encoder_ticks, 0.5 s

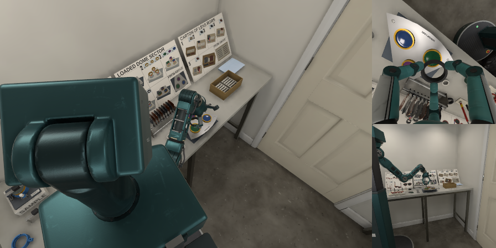R joints 49 34 91 -12 -87 -164, 405 -407 116, 0 1 -100, -36 93 1, 50, tips 0 -33 152, 29 17 152, -29 17 152. Torso joints 714. Base. Camera -91 -41 965, 48 -30 -82, -51 -86 2
2604,2437,3083,1907,1055,184,50,0,-33,152,29,17,152,-29,17,152,714,0,0,2048

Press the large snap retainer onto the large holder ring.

2611,2414,3027,1905,1138,202,36,0,-8,141,-6,0,133,5,0,133,714,0,0,2048
